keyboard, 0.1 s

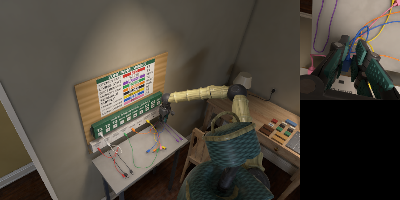R 164 1166 1191, -3 100 4, -79 0 -62, 15. Camera 1332, 3 63 78, 100 -5 0

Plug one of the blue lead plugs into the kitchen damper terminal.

> a7 f7 w8 x15
